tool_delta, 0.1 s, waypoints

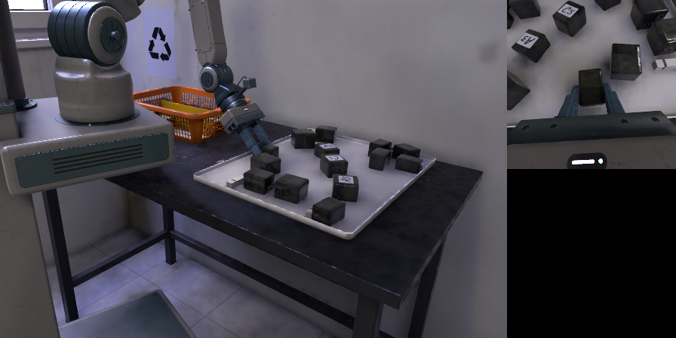R 33 346 974, 56 70 -44, -62 0 -79, 38. Base. Camera 379, 1 38 92, 100 -3 0

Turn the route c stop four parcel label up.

R513500488499499500497 B500500500
